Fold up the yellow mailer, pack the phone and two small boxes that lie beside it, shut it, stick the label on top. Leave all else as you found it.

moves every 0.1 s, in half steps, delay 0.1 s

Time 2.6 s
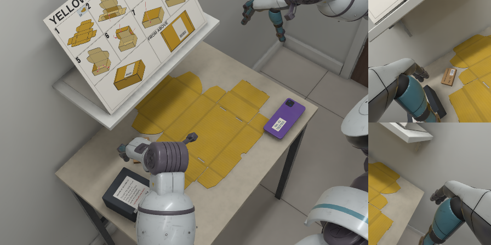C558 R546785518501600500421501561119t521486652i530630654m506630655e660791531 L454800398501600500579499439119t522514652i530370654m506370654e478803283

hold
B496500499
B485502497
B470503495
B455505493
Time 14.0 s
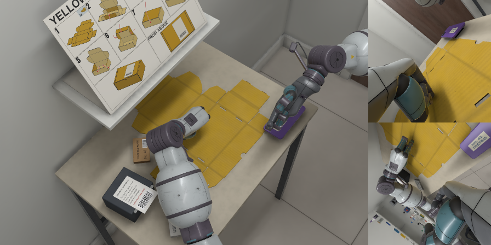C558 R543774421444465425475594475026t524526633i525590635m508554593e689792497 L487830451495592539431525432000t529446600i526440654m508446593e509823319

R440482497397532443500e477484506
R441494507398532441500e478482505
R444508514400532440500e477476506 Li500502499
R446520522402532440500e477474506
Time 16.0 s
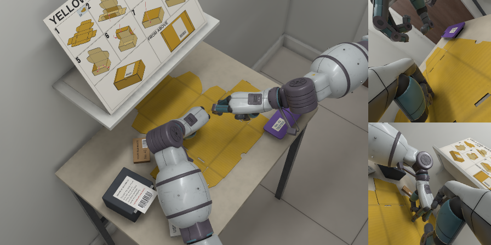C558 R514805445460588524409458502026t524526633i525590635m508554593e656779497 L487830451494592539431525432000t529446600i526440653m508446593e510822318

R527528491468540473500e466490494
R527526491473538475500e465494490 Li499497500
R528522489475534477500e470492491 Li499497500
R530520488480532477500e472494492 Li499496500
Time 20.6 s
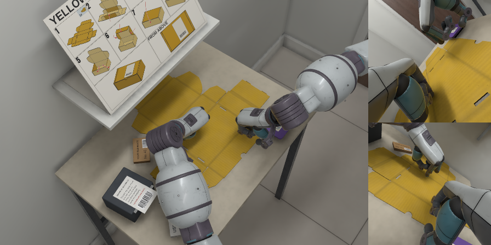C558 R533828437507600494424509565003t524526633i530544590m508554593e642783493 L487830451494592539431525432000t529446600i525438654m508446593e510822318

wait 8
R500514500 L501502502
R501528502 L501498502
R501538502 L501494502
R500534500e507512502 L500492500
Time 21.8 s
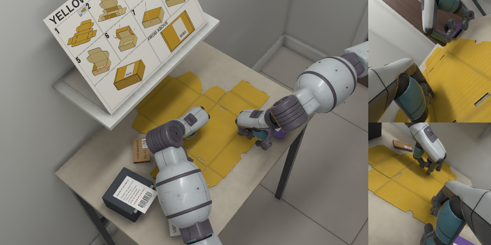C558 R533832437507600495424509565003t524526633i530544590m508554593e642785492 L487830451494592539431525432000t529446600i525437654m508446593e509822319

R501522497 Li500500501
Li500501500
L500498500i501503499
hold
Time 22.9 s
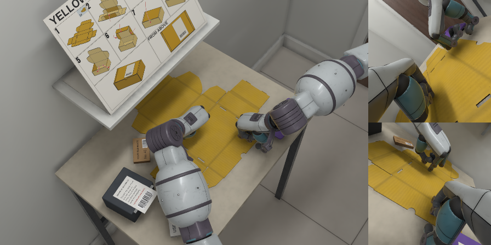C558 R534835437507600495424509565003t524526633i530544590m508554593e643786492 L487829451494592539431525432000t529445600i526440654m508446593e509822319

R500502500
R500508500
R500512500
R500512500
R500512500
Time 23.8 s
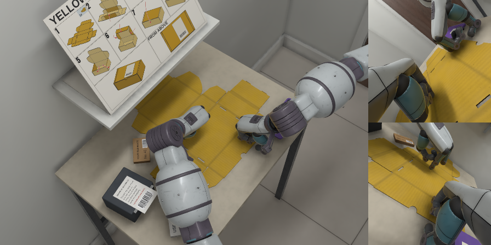C558 R534838437507600494424509565003t524526632i530544590m508554593e643788492 L487829451494592539431525432000t529445600i526440654m508446593e509822319

hold
R500500500
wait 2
R497500503
R493500504
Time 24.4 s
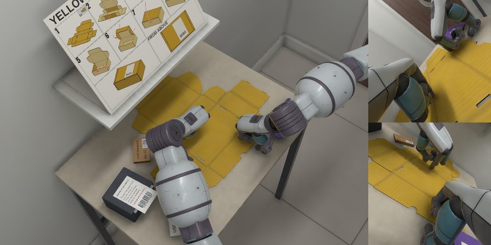C558 R534838437507600494424509565003t524526633i530544590m508554593e643788492 L487829451494592539431525432000t529445600i526440654m508446593e509822319

R492500507
R490500508
R490500509
R490500508
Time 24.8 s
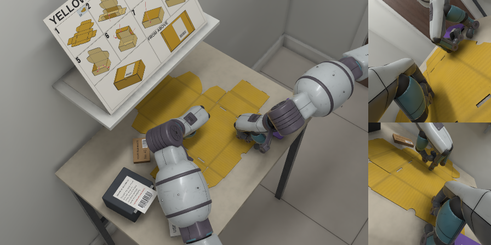C558 R532838438507600494424509565003t524526633i530544590m508554593e643788492 L487829451494592539431525432000t529445600i526440654m508446593e509822319

R490500508
R490500508
R490500509
R490500509
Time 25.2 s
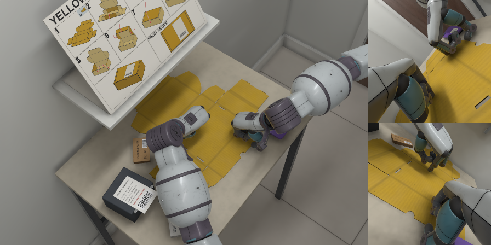C558 R530838440507600494424509565003t524526633i530544590m508554593e642788492 L487829451494592539431525432000t529445600i526440654m508446593e509822319

R492500509
hold
hold
hold
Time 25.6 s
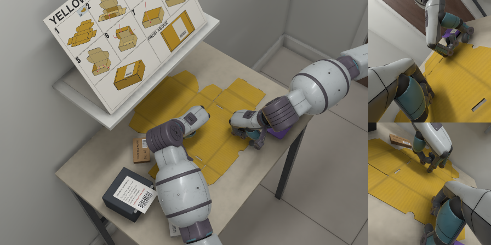C558 R529838441507600494424509565003t524526633i530544590m508554593e642788492 L487829451494592539431525432000t529445600i526440654m508446593e509822319

R506496494 L503502497500498500500
R509492489 L504502494500496500500
R498490475e486496496 L504502494
R482494464498498501500e469494489
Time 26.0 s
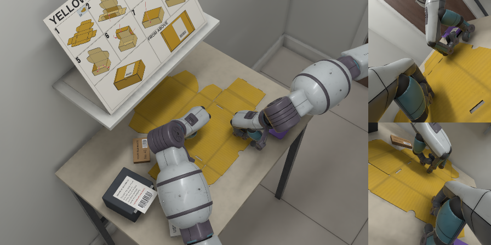C558 R530837440507600495424509565003t524526633i530544590m508554593e642788492 L488829450494592539432525431000t529445600i526440654m508446593e509823318

R467498452
R462498447500498500500
R459496446
R462496449501498502500e447500473
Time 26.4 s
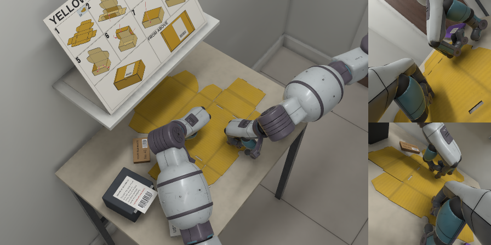C558 R523836430507600494424509564003t524526633i530544590m508554593e634788488 L488830450494592539432525431000t529445600i526440654m508446593e509823317

R475498468
hold
hold
hold
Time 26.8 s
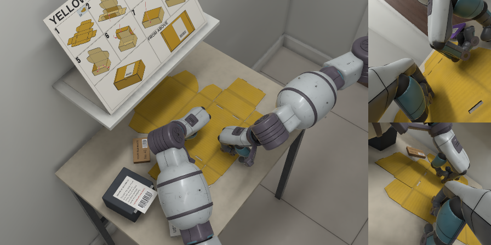C558 R519836425506600494423508563003t524526633i530544590m508554593e626788485 L488829450494592539432525431000t529445600i526440654m508446593e509823317

hold
R499500498 L500504500
L500508500
L500514500
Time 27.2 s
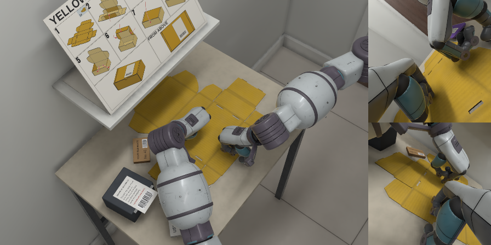C558 R519836425506600494423508563003t524526633i530544590m508554593e626788485 L488830450494592539432525431000t529445600i526440654m508446593e509823317

L500518500
L500522500
L500528500
L499532498
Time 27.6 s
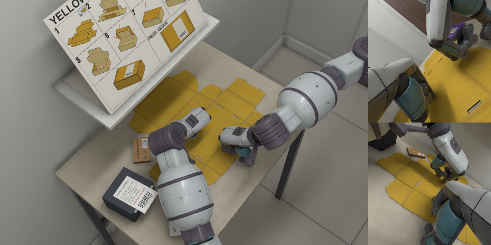C558 R519835425506600494423508563003t524526633i530544590m508554593e626788485 L488830450493591540432525431000t529445600i526440654m508446593e510823317

L501534497
L501536497
L501538497
L503538497i500503499
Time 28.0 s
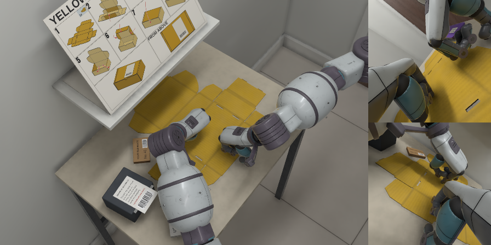C558 R519835425506600494423508563003t524526633i530544590m508554593e626788485 L487830449493591541432526431000t529445600i525438654m508446593e510824316

Li501504499
L504538499i501506498
hold
Li501506498
hold
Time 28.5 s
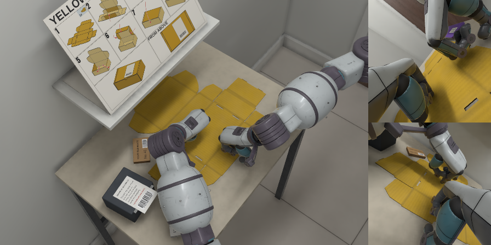C558 R519835425506600494423508563003t524526633i530544590m508554593e626788485 L487830449493591541433526431000t529446600i525437654m508446593e510824315

hold
Li501506498
R499504503
hold
Li501507498
R496502501 L504538499
Li501508497
Li502509497
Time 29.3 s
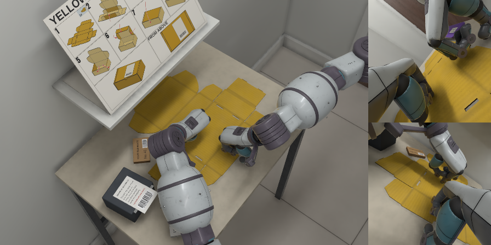C558 R520835425506600494423508563003t524526633i530544590m508554593e627788485 L487830449493591541433527431000t529446600i525438654m508446593e510824315

Li502511496
L504540499
R495506504 Li502512496
hold
Li502512495
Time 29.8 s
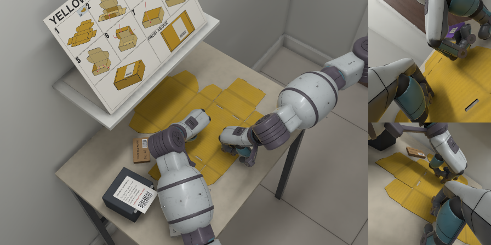C558 R519835425506600494423508563003t524526633i530544590m508554593e627788485 L487830449493591541433527431000t529446600i525438654m508446593e510824315

Li502511496
Li502512495
hold
R497504503 Li502513495
R497508503
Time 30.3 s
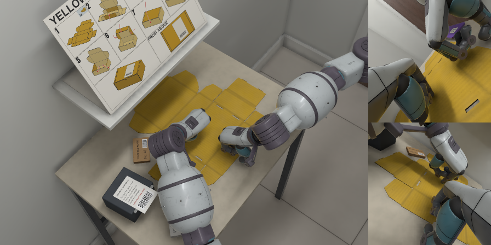C558 R519836425506600494423508563003t524526633i530544590m508554593e627788485 L488830449493591542433527431000t529445600i525438654m508446593e510824315

R496512501 Li503514495
R496516501
R496514501 Li503514494
R499514503 Li502514494
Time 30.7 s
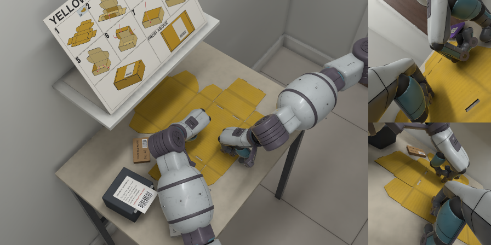C558 R519838425506600494423508563003t524526633i530544590m508554593e627789484 L488830449493591542433527431000t529446600i526439654m508446593e510824315

R496504501 Li502514494
R496502501 Li502515494
Li503515494
Li502514494
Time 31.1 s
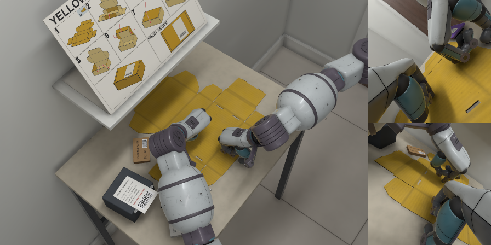C558 R519838425506600494423508563003t524526633i530544590m508554593e627790484 L488830449494591541433527431000t529446600i526440654m508446593e510824316

hold
hold
hold
R495506504 Li502512495
R494506506
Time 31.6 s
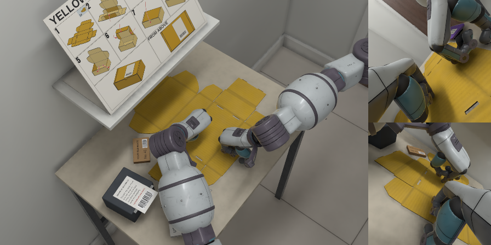C558 R519837425506600494423508563003t524526633i530544590m508554593e627790484 L489830449494591541432526431000t529446600i526442653m508446593e510824315

R492506507 Li502511495
R490504508 Li502511496
R489504506
R489504506
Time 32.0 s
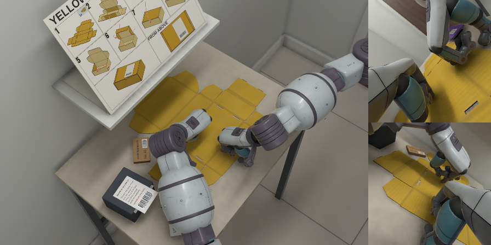C558 R519838426506600494423508563003t524526633i530544590m508554593e627790484 L489830449494591541432526431000t529446600i526442653m508446593e510824315

R491506505
R490506508 Li502510496
R490506508
R490506508
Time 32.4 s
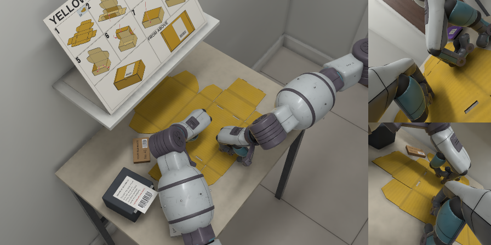C558 R517838427506600494423508563003t524526633i530544590m508554593e626790484 L488830449494591541432526431000t529446600i526441653m508446593e510824315

R492506507
R490506508
R488506508
R489508510
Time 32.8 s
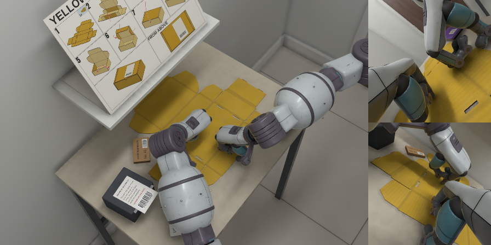C558 R517838427506600494423508563005t524524634i530544590m508554593e626790484 L488830449494591541432526431000t529446600i526441653m508446593e510824315

R487508511 Li502510496
R497506503
hold
hold
